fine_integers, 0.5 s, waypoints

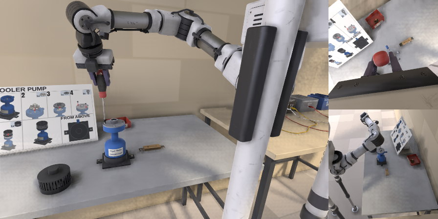R 587 379 331, 50 -19 -84, -35 -94 0, 33. Base. Camera -93 407 441, 88 -36 -31, -36 -93 4
58729,37903,33128,28758,-5259,8350,3283,0,0,0

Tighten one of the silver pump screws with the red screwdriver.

58702,37976,32840,30288,-5580,3505,0,-7,1,-1
